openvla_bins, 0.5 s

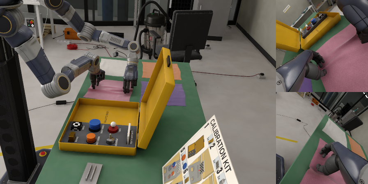R -248 -38 1548, -5 87 48, 12 -47 87, 33, tips 15 25 124, 24 77 125, 6 70 126, -10 40 66, -21 39 60. L -60 -16 1530, -5 85 52, 12 -51 85, 17, tips 15 -35 125, 23 -73 125, 6 -62 126, -10 -40 66, -21 -39 60. Base. Camera 771, 6 -86 -50

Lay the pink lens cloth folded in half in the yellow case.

128 128 128 128 128 128 68 128 132 128 128 129 128 128 130 128 128 128 128 128 128 128 128 128 128 128 128 128 30 128 124 128 128 128 128 128 127 128 128 128 128 128 128 128 128 128 128
